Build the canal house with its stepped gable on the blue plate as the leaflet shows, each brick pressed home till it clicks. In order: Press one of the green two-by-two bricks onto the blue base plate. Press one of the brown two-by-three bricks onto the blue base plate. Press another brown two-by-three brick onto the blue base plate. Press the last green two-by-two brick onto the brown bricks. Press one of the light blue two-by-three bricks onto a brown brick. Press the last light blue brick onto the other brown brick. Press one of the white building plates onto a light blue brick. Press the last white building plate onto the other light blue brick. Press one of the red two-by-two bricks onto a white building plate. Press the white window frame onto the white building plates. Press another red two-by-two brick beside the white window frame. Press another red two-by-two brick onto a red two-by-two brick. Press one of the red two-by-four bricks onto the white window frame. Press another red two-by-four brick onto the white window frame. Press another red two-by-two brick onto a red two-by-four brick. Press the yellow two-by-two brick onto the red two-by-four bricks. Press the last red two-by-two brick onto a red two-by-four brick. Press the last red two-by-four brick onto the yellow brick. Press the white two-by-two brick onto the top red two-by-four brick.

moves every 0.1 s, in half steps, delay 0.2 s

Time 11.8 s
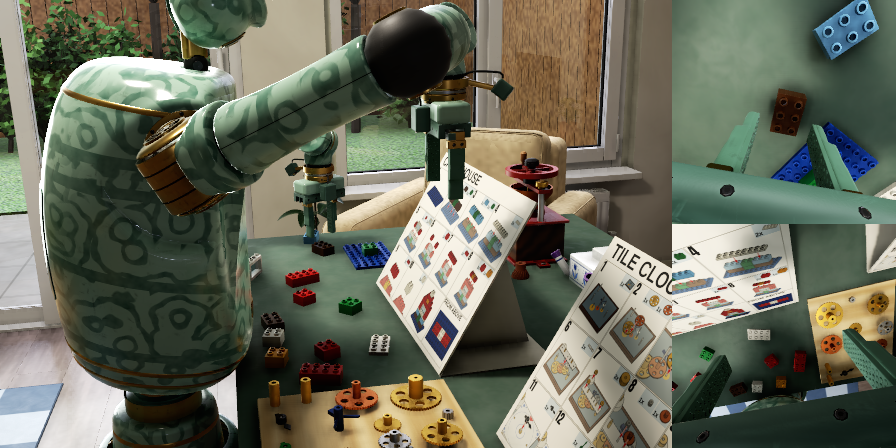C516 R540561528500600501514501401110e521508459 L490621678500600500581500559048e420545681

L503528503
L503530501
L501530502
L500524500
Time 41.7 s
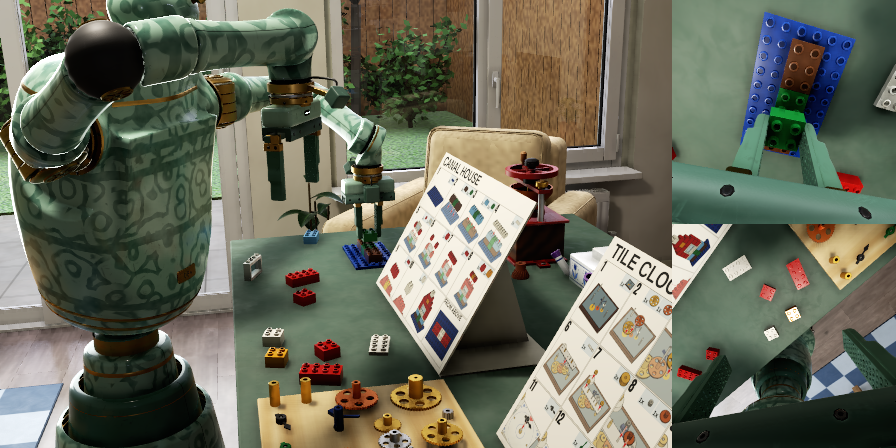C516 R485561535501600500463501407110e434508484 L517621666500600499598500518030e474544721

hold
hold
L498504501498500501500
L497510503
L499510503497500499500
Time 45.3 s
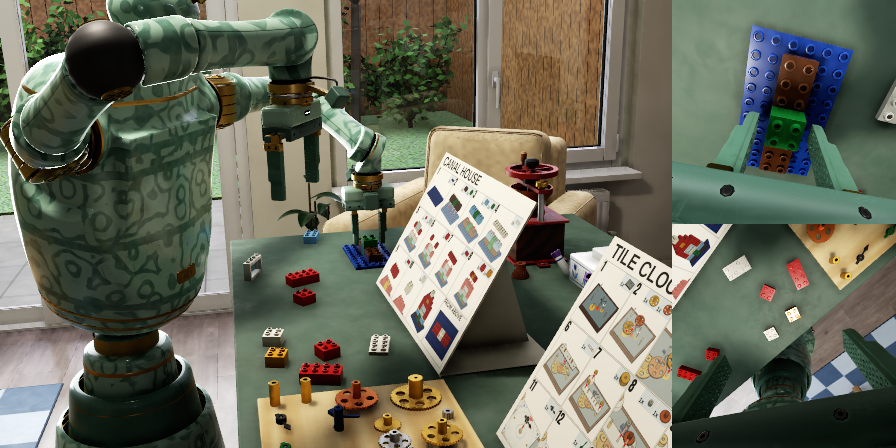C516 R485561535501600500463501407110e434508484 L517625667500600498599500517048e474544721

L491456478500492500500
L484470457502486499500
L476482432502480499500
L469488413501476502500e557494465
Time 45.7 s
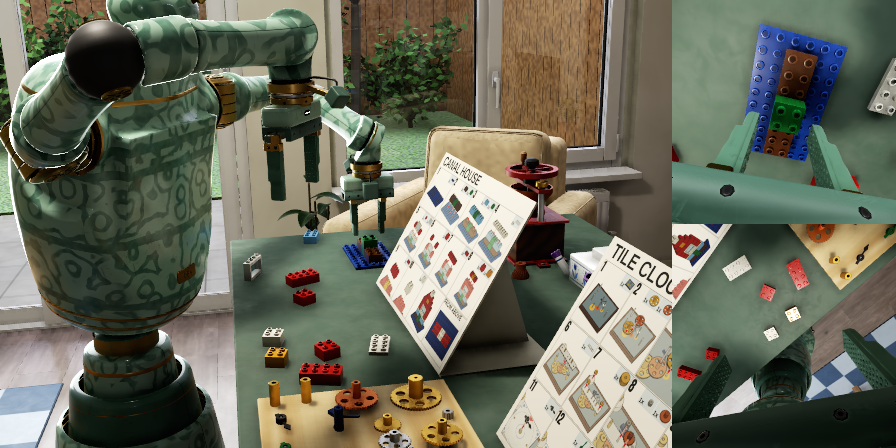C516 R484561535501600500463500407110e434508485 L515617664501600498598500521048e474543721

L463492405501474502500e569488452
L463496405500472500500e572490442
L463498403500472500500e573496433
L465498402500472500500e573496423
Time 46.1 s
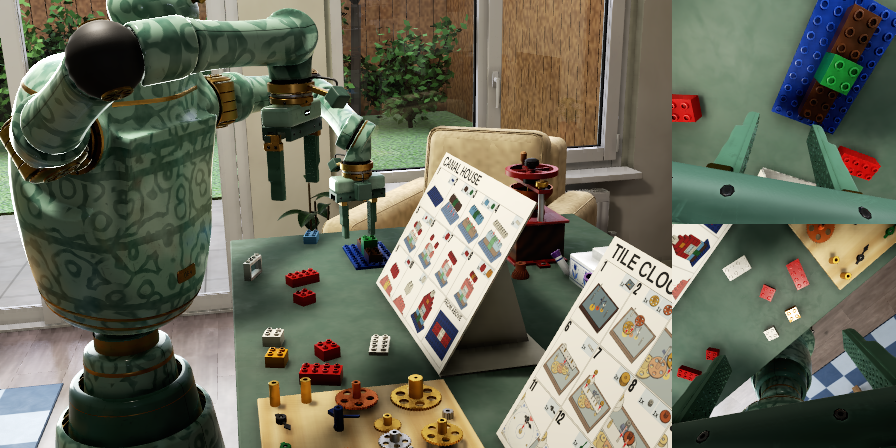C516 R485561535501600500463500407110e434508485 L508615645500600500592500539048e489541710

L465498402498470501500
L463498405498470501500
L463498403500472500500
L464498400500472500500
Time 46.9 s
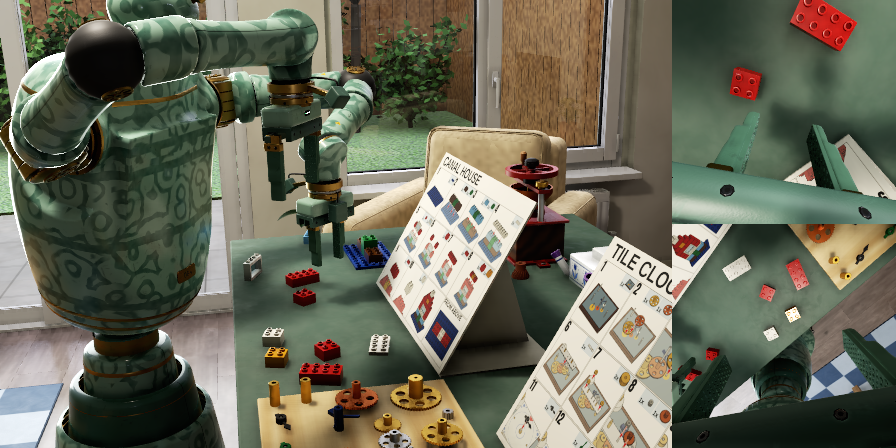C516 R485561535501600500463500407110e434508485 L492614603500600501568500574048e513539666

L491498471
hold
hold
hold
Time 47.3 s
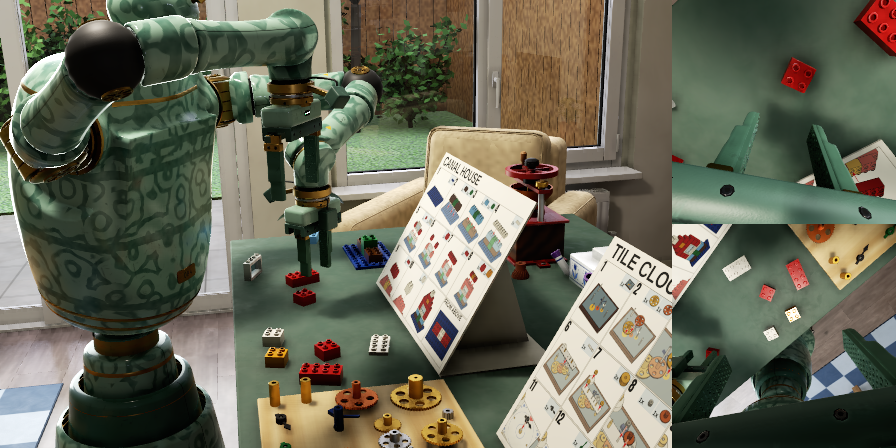C516 R485561535501600500463500407110e434508485 L488614593500600500560500580048e514538658

hold
hold
B495502497
B487506492
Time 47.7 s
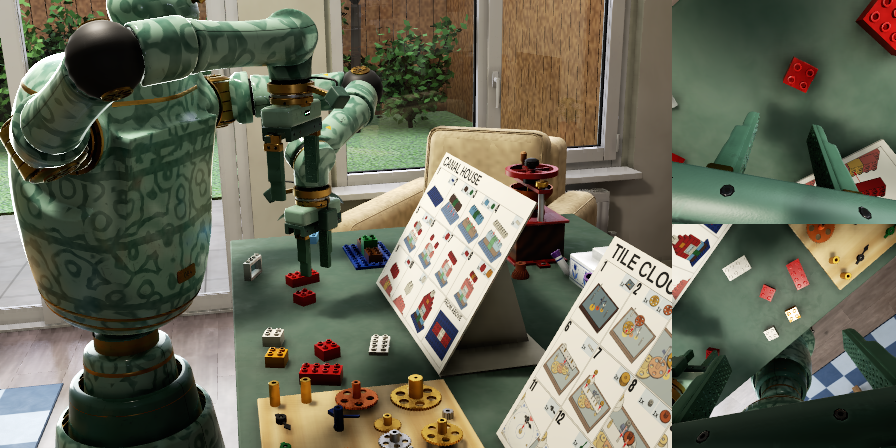C516 R485561535501600500463501407110e434508484 L488614593500600500560500580048e514538658

B478510486
L495496504500500500500 B470514481
B463518477
B456521473
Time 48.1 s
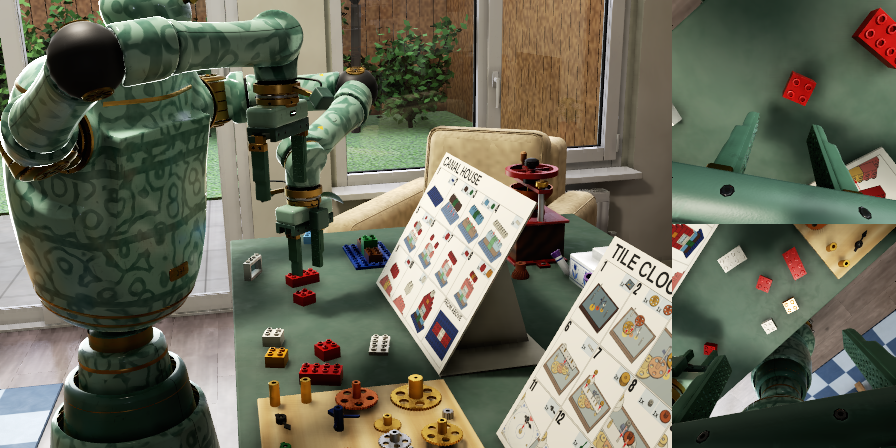C516 R475561539501600500459501409110e422508490 L481614596500600500564500577048e509538660

B451524469
B446527465
B444527464
B442528464
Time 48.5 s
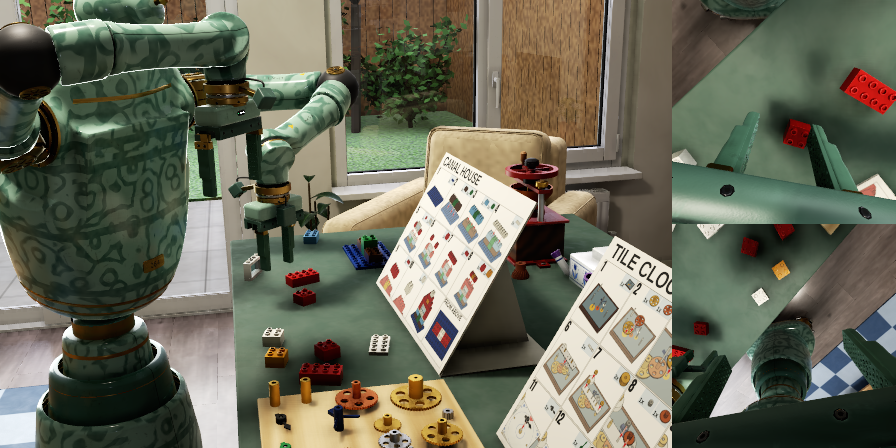C516 R453561549501600500451501413110e396508506 L464614606500600500570500571048e498538667

B442529464
B443528464
B446526465
B451524469
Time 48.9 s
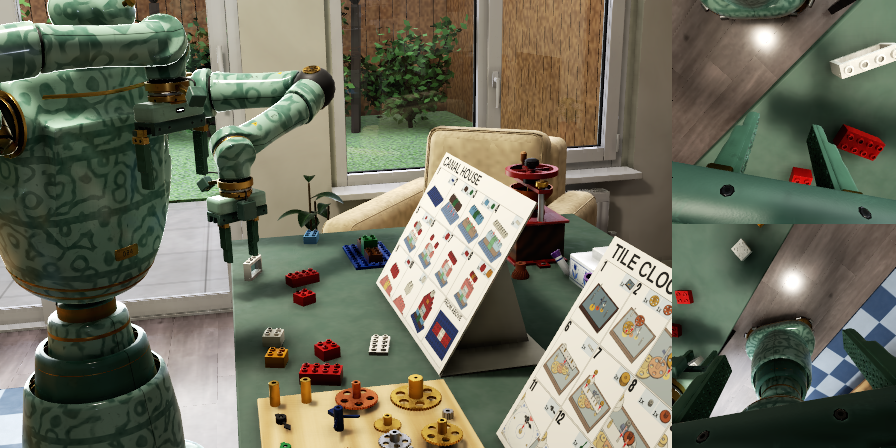C516 R428561564501600500441501419110e366508527 L445614620500600500578500563048e486538676

B456521472
B463518477
B470514482
B479510487
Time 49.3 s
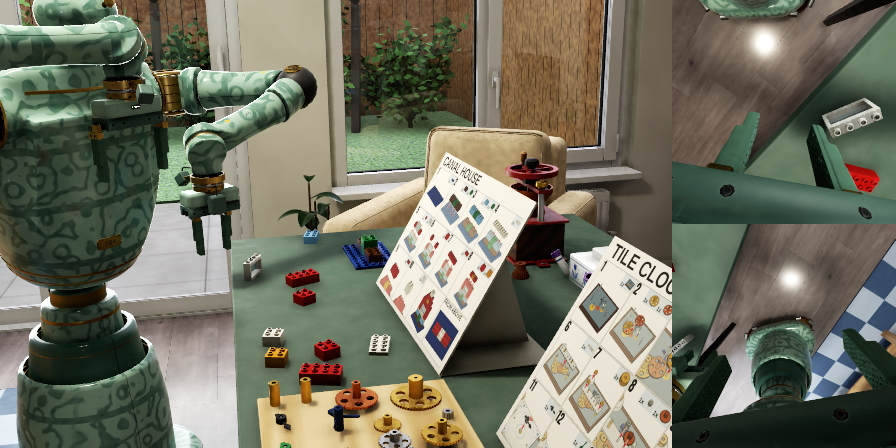C516 R409561578501600500434501425110e345508546 L432614632500600500583500556048e477538684

B488506492
B495503496
B496504497
B493508494
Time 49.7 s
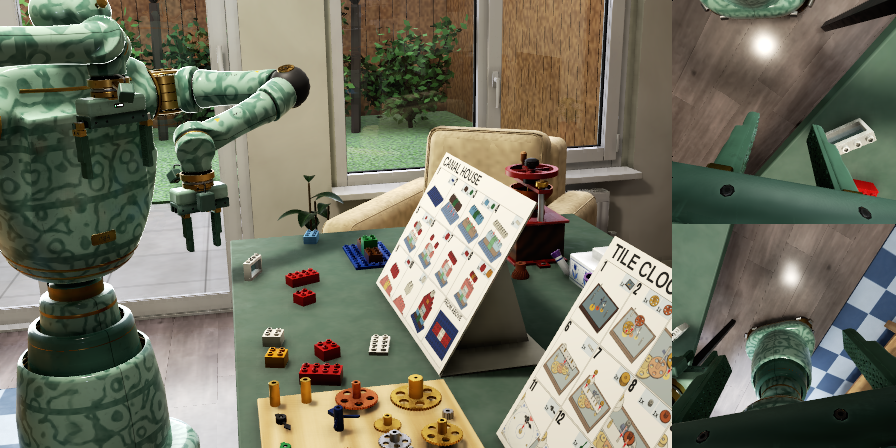C516 R404561583501600500432501426110e339508553 L428614636500600500585500553048e475538687

B488514490
B484520486
B480525482
B477530478
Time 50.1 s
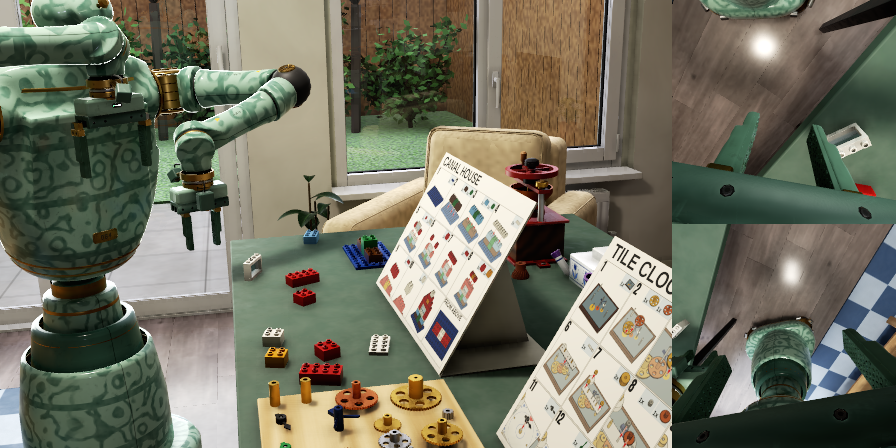C516 R402561588501600500430501428110e335508561 L427614640500600500586500551048e475538691

B474534476
B471536474
B469539472
B467542470
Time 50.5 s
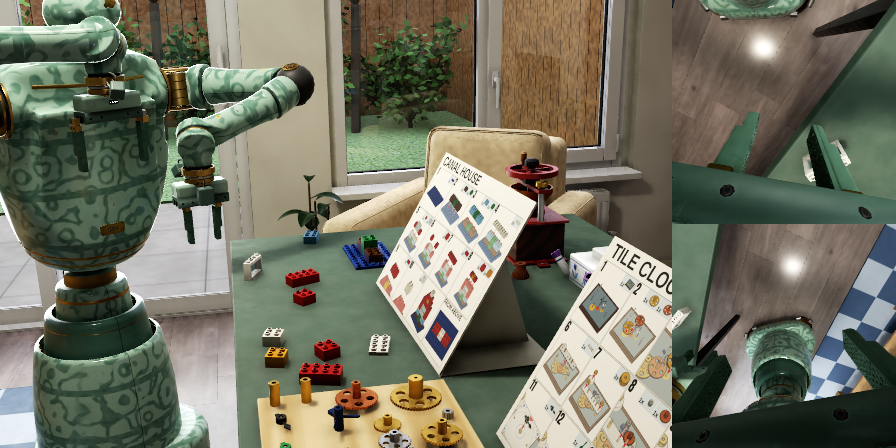C516 R397561602501600500425501434110e328508580 L426614653500600500590500544048e477538699

B467543470
B467543470
B466543469
B468541471
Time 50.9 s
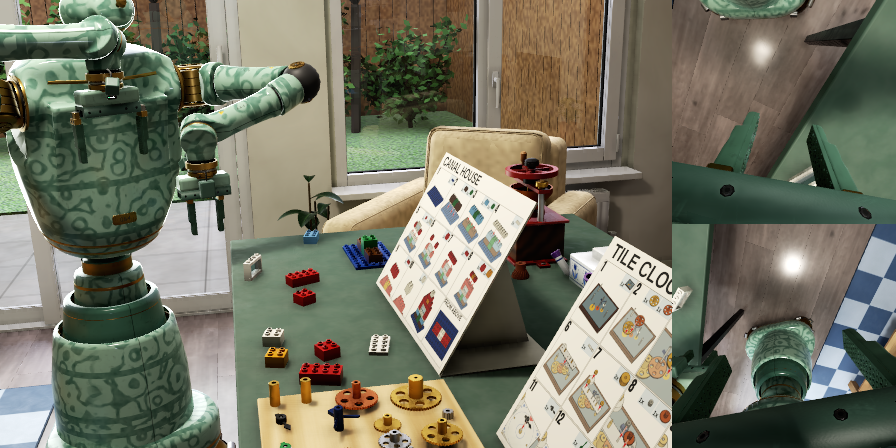C516 R392561621501600500419501441110e322508605 L425614669500600500593500536048e481538711

B469539472
B471536474
B474534476
B477530479
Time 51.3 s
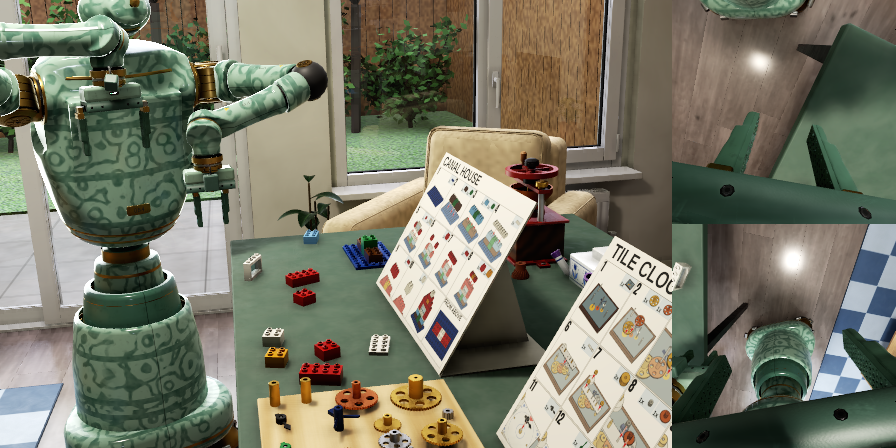C516 R388561640501600500414501448110e317508629 L426614684500600500596500528048e485538721

B480524482
L499500498 B484520486
B489515490
B493509493
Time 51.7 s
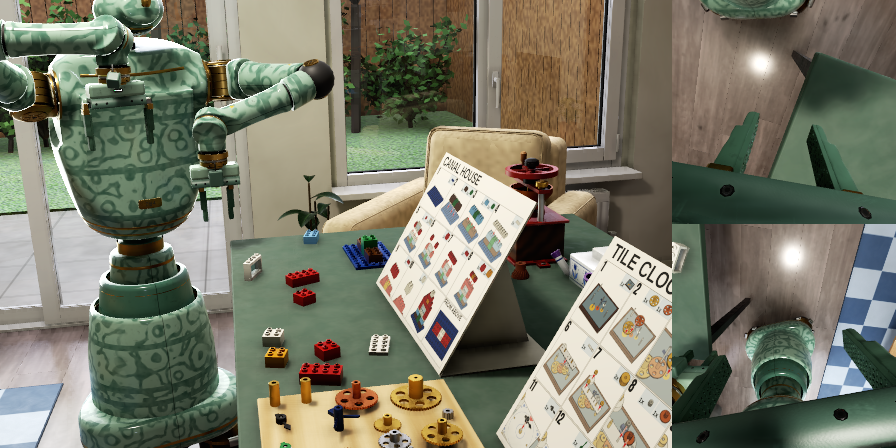C516 R387561652501600500412501453110e316508645 L427614694500600500598500522048e488538727

hold
B500505497
B500513493
B500523487
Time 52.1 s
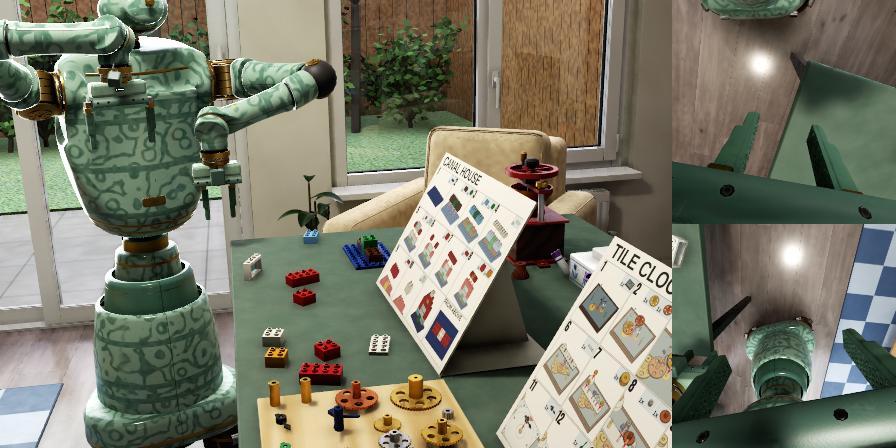C516 R387561654501600500411501454110e316508649 L428614695500600500598500521048e490538728

B501532482
B502541477
B502547472
B503553469
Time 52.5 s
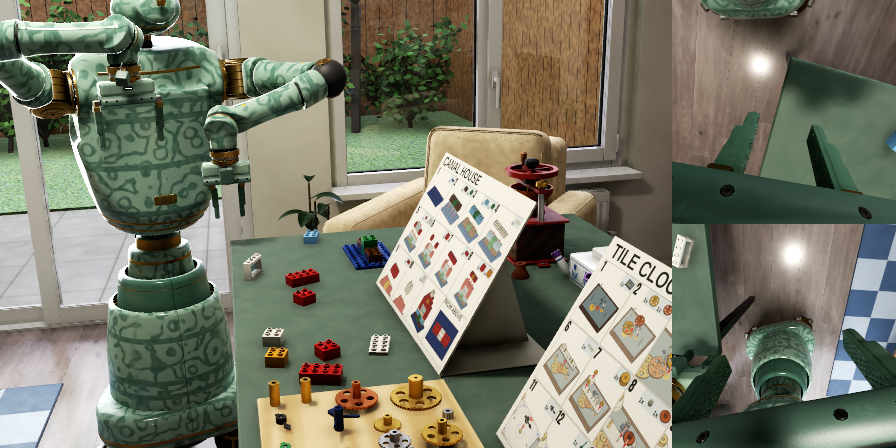C516 R393561658501600500409501459110e322508657 L436614698500600500599500516048e500538727

B503557468
B503560466
B503561465
B503562464
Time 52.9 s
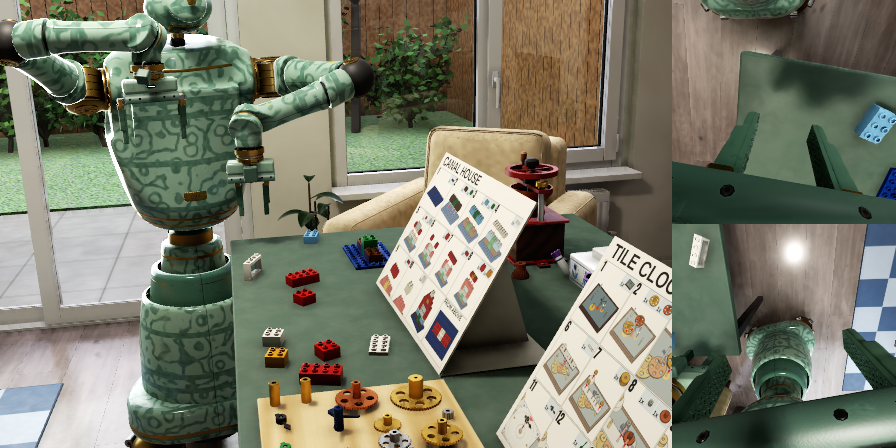C516 R405561666501600500405501468110e334508672 L452614700500600500600500506048e518538723

B503559466
B503555468
B503551471
B502546474
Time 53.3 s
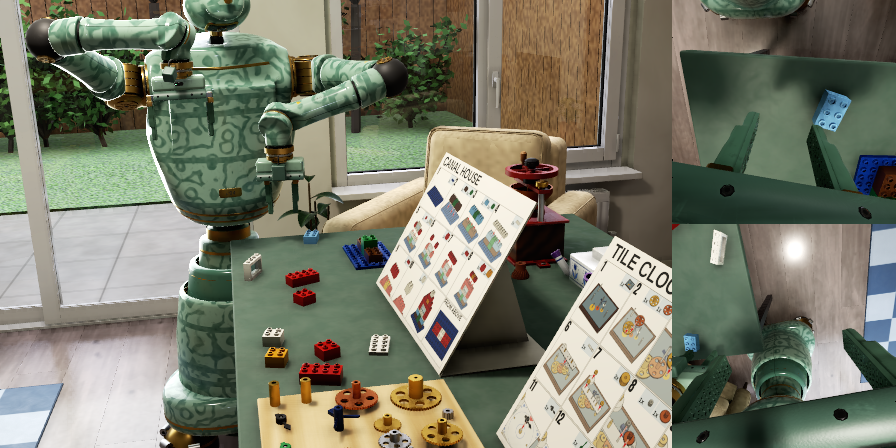C516 R419561672501600499402500479110e348508685 L468614702500600500600500495048e536538717

B502539478
B501530483
B501521488
B500511493
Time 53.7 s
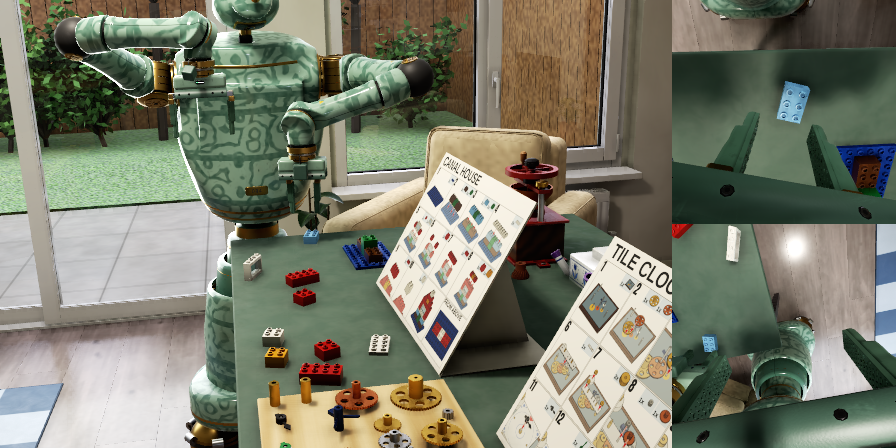C516 R428561675500600499401500485110e358508694 L480614702500600500599500488048e548538713

hold
hold
hold
hold
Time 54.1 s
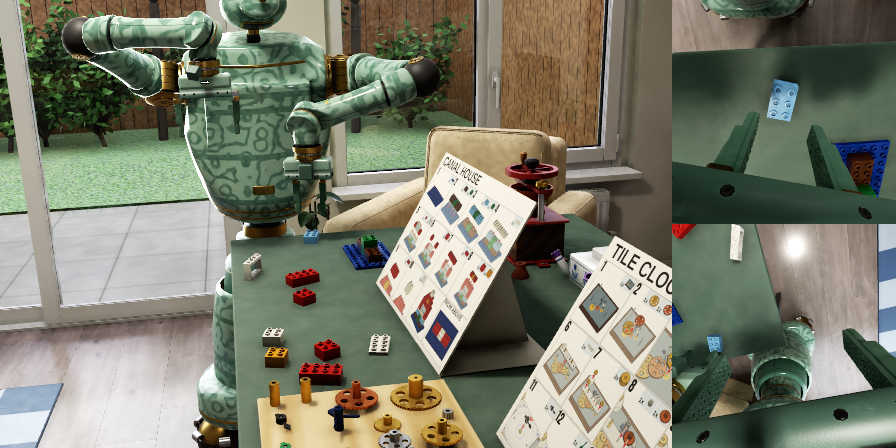C516 R429561676501600499401501487110e360508695 L481614702500600500599500487048e550538712

hold
hold
hold
L503514501
L507528502
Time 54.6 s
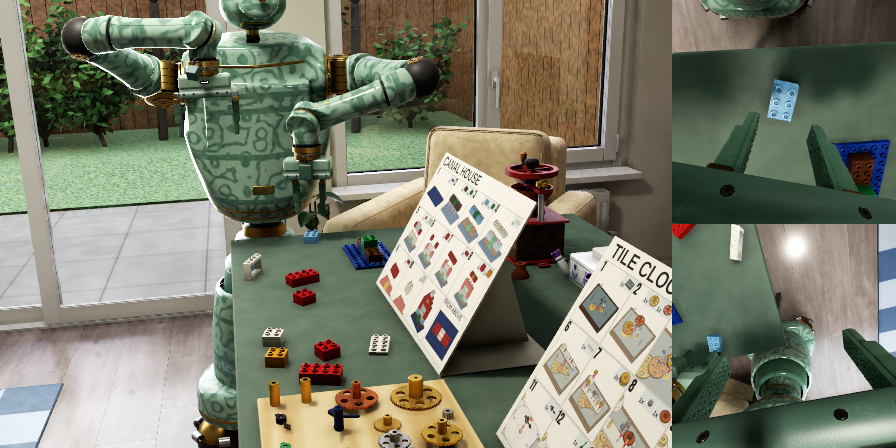C516 R429561676501600499401501487110e360508695 L481614702500600500599500487048e550538712

L508534503
L505530502500498500500
L503518503
hold
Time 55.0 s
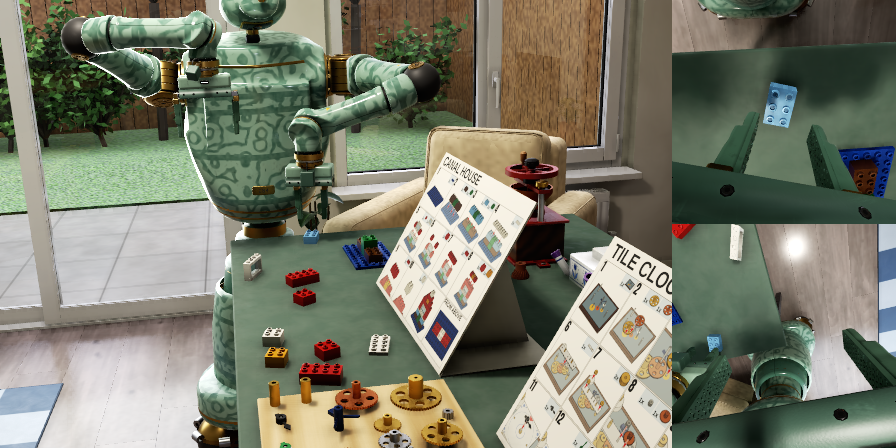C516 R429561676501600500401501487110e360508695 L482620702500600500599500487048e551543712

hold
hold
L496510501
L493522503
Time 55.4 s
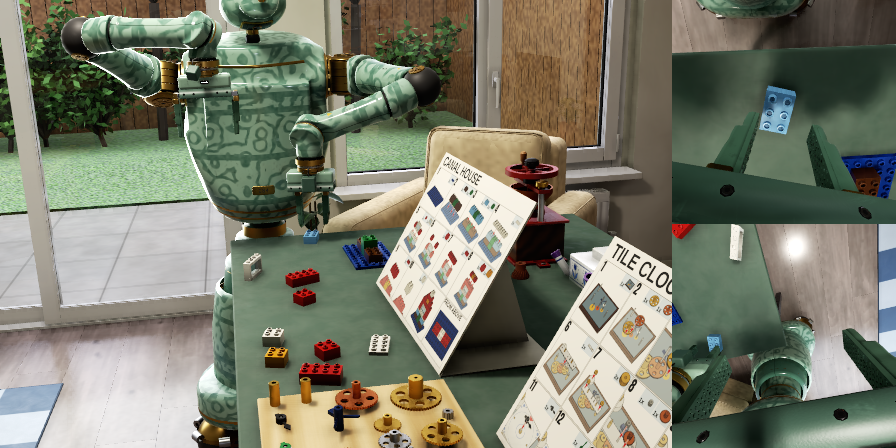C516 R429561676501600499401501487110e360508695 L483622702500600500599500488048e551544712

L493530503
L493530503
L494528502
L496524501
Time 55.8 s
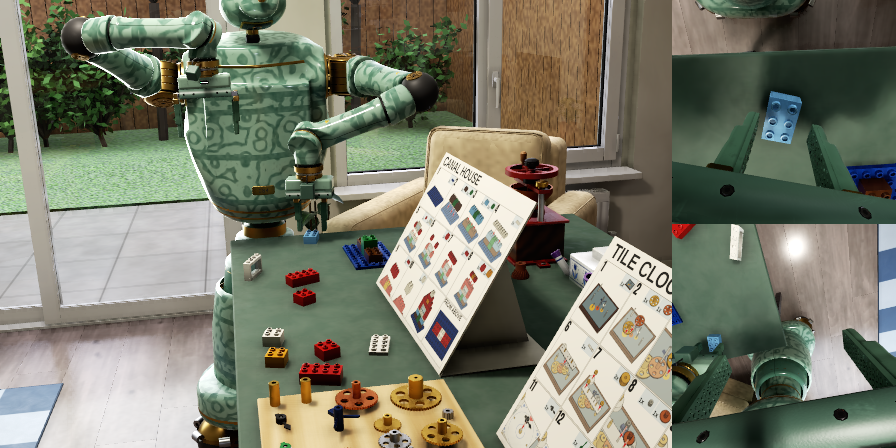C516 R429561676501600500401501487110e360508695 L481628702500600501599500488048e549548711

L499516503
hold
hold
L500498500498500501460
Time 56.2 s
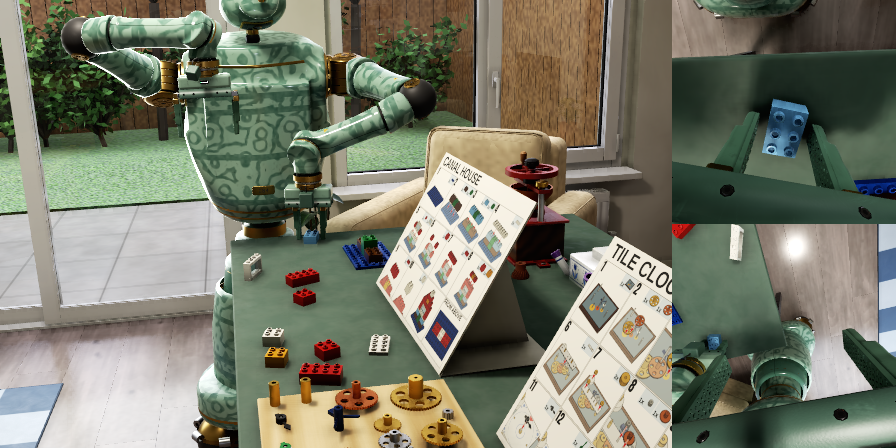C516 R429561676501600499401501487110e360508695 L481631702500600500599500488048e548551711

L500498500498500501460
L499498503500500500466
hold
L500496500
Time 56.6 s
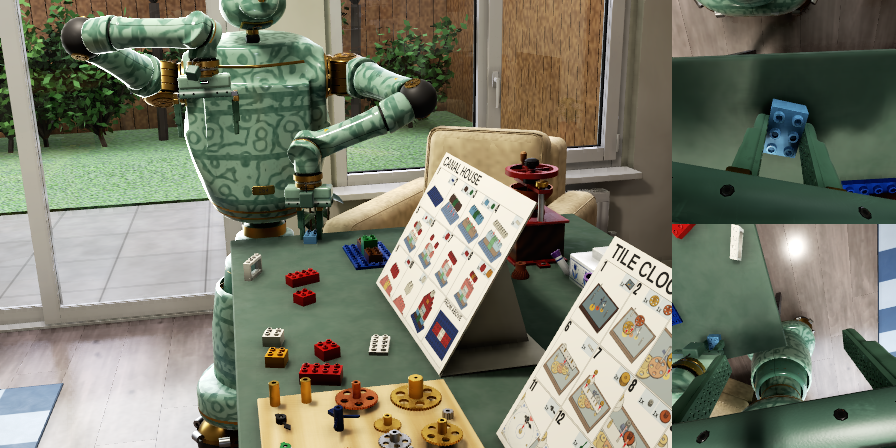C516 R429561676501600499401501487110e360508695 L481631702500600500599500488030e548551711

L502480499500498500500
L505462496500496500500
L518452487500492500500
L536450476500488500500
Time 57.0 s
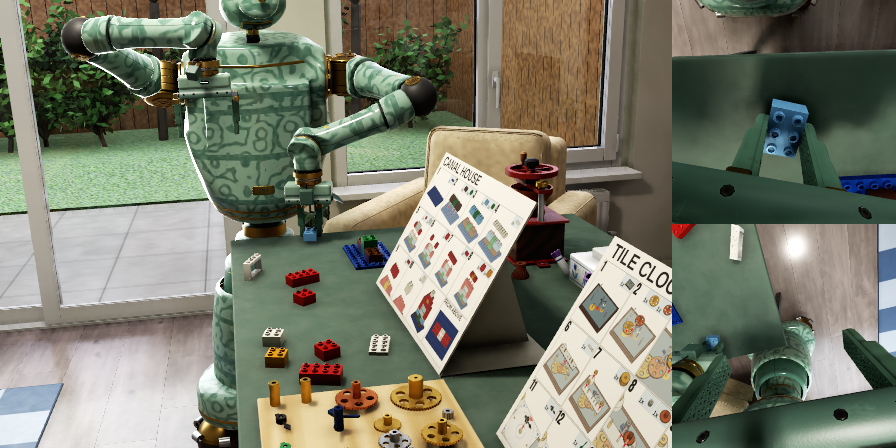C516 R429561676501600500401501487110e360508695 L481627702500600500599500490030e549547711

L554460462500486500500
L571472449500484500500
L578484447502482499500
L581490443499482498500
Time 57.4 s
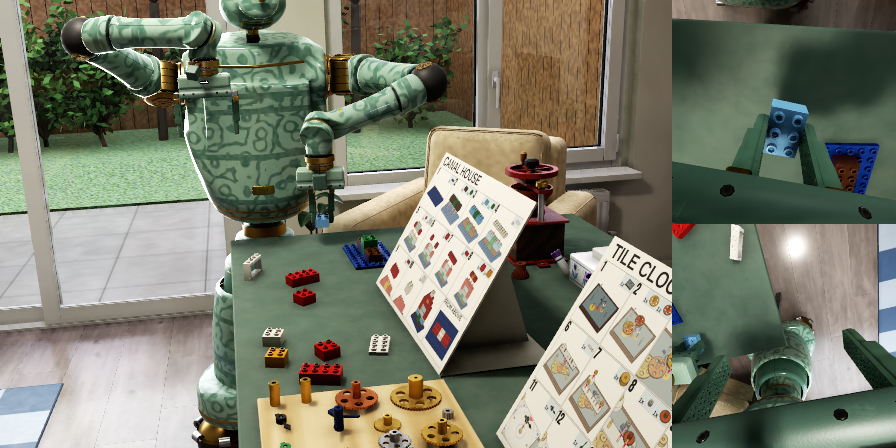C516 R429561676501600499401501487110e360508695 L492618694499600500600501500030e558541717

L579494444499484498500
L571498451499484498500
L558498461499486498500
L541498472499492498500
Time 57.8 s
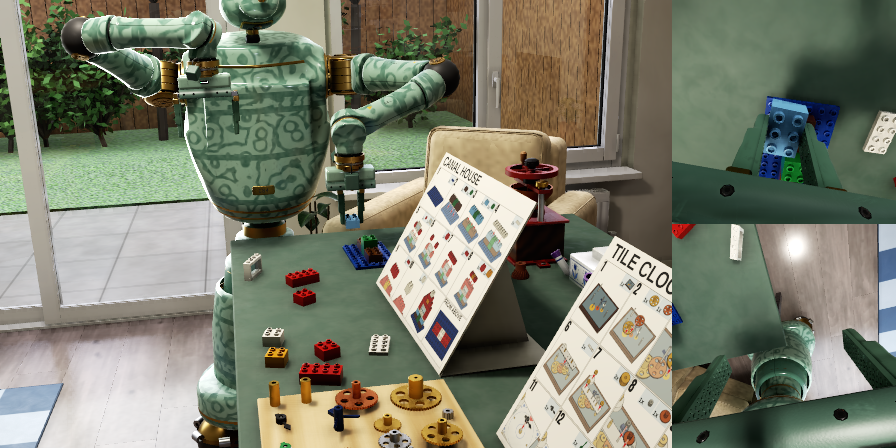C516 R429561676501600499401501487110e360508695 L509617681499600500599500513030e564540724

L520498486
hold
hold
hold
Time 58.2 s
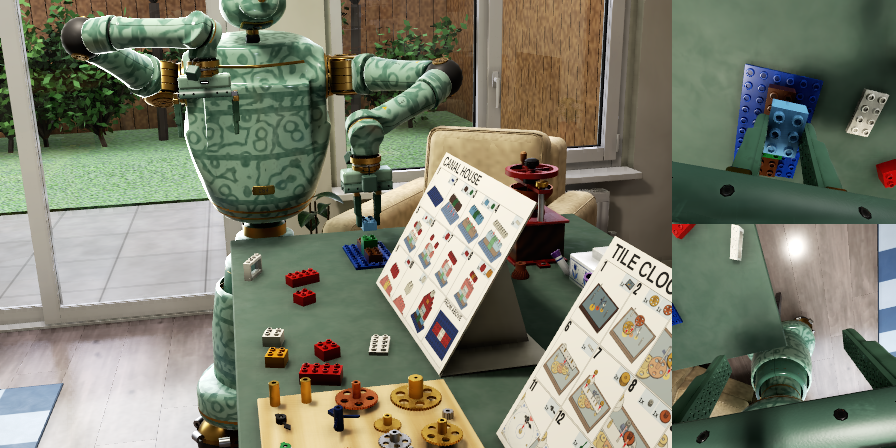C516 R429561676501600499401501487110e360508695 L515617677500600500599500517030e565540725

L494510502498498501500
L489522504
L491526504498500501500
L494526502
L497518499
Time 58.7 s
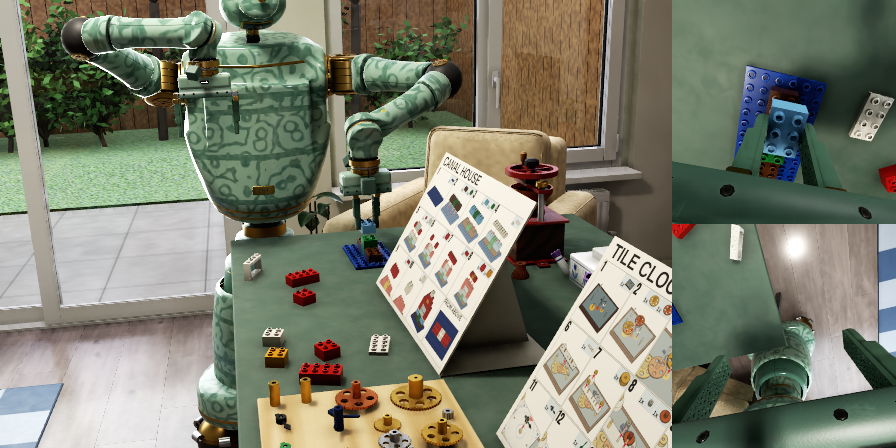C516 R429561676501600499401501487110e360508695 L513620678500600499598500518030e565543724

L499508498
L499502498
L500502500
hold
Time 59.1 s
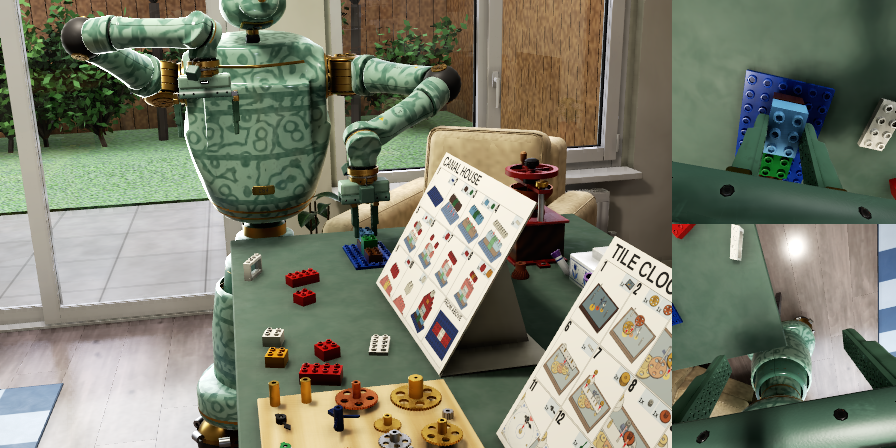C516 R429561676501600499401501487110e360508695 L513623677500600499598501517030e564544724

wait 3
L501500502
hold
L499500503
L498500501
hold
L500500500
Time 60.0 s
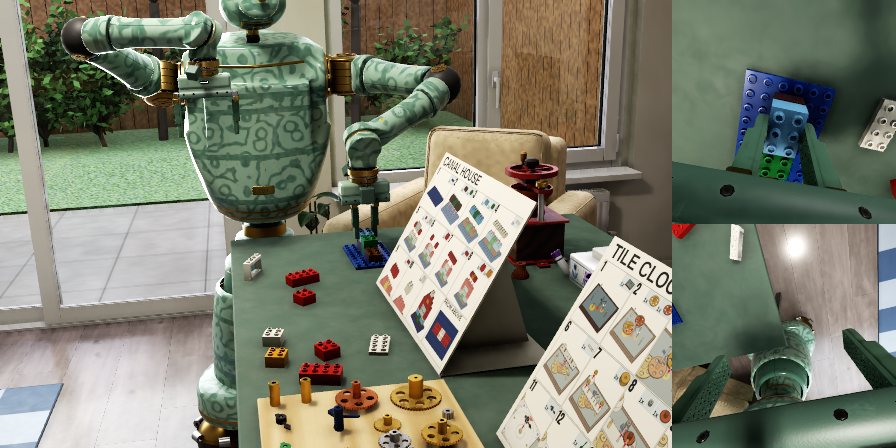C516 R429561676501600499401501487110e360508695 L513624677500600499598501517030e564544724

L500504500
L500510500
L501516502
L501522502
L501522502501500502500
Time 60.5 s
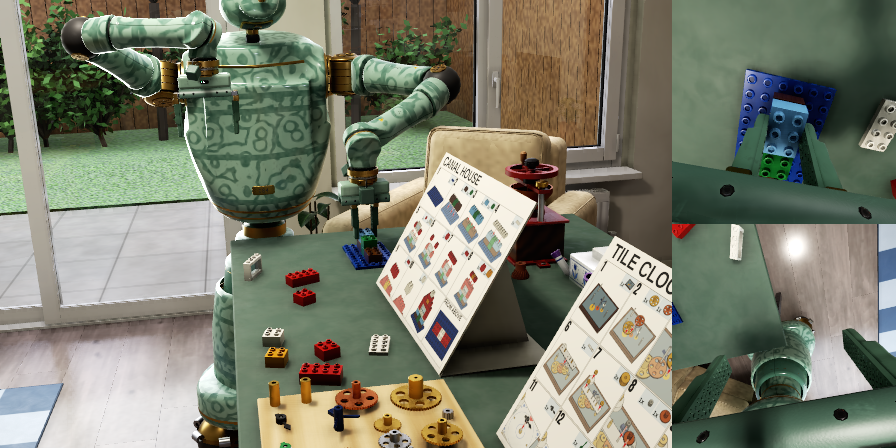C516 R429561676501600499401501487110e360508695 L513624677500600499598500517030e564545724

L501516502
L501504502
L501494502
L501490502
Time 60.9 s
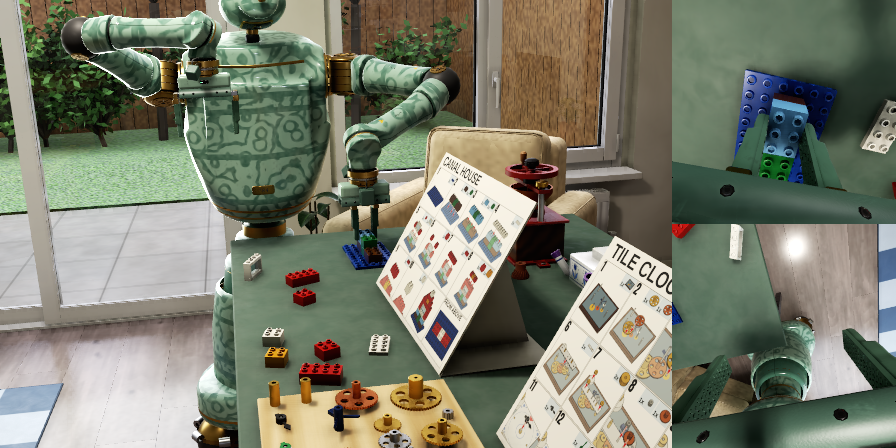C516 R429561676501600499401501487110e360508695 L513625677499600499598501517030e564545724

hold
hold
hold
L500504500
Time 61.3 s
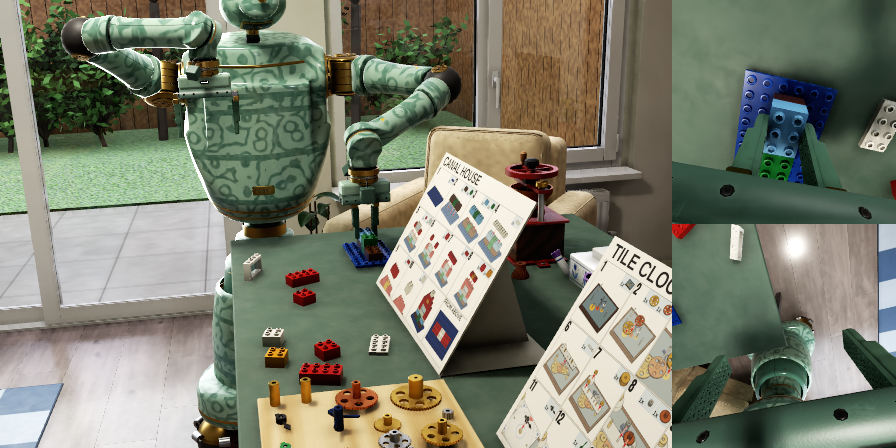C516 R429561676501600499401501487110e360508695 L513624678499600499598501517030e565545724

L500506500500500500518
L500504500
hold
hold
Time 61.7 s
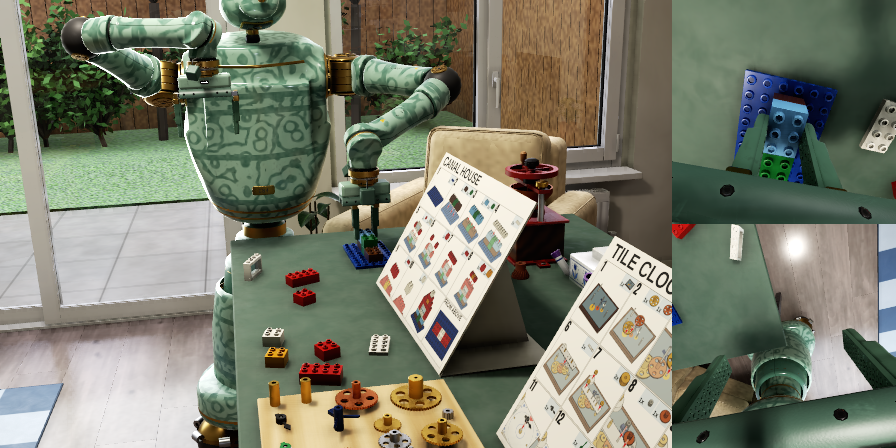C516 R429561676501600499401501487110e360508695 L513625677499600499598501517049e564545724

L499496503
L499476503
L503456503500498500500
L521456509500492500500
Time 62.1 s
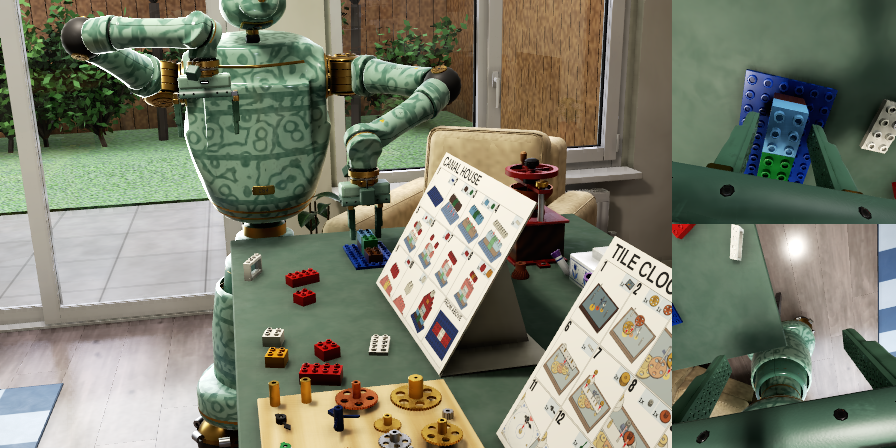C516 R429561676501600500401501487110e360508695 L513623678499600499598501517048e565544724

L541470518500486500500
L566484528500478500500
L584494534500474500500
L592498540502472499500
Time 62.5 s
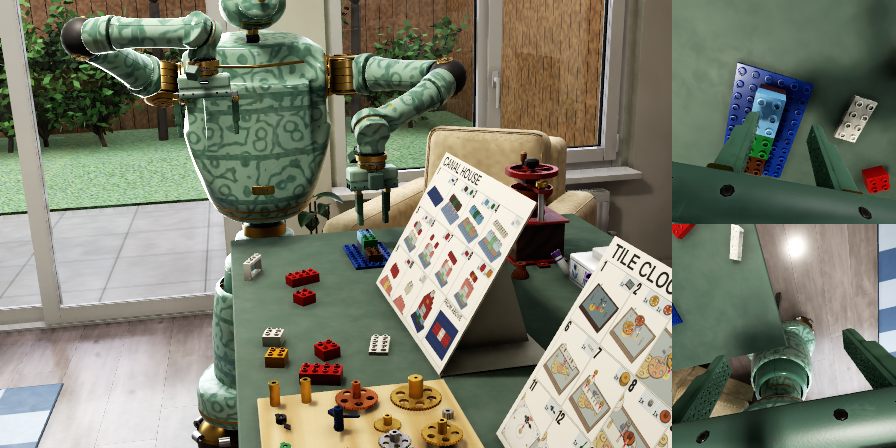C516 R429561676501600500401501487110e360508695 L522616681499600499596501528048e571540732

L595502541502470499500
L595502541500470500500
L595502541499470498500
L597504542501470497500
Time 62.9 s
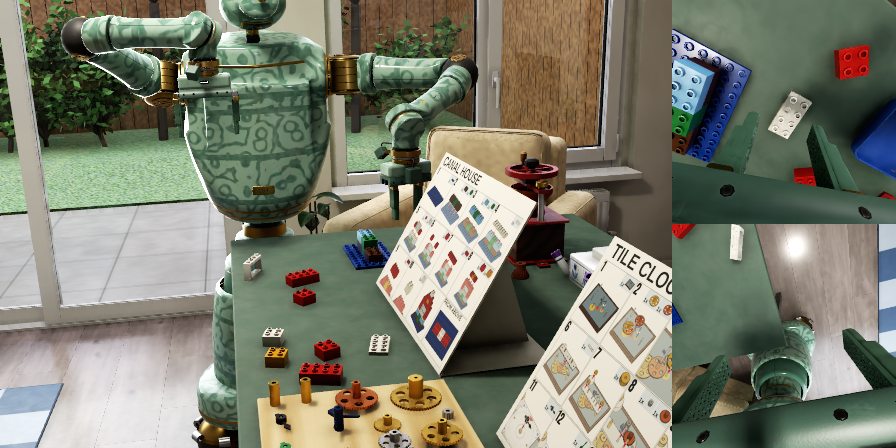C516 R429561676501600500401501487110e360508695 L543616689499600499588502548048e580541749

L596504543502472499500
L595502541502472499500
L597502540502470499500
L595504541499470498500
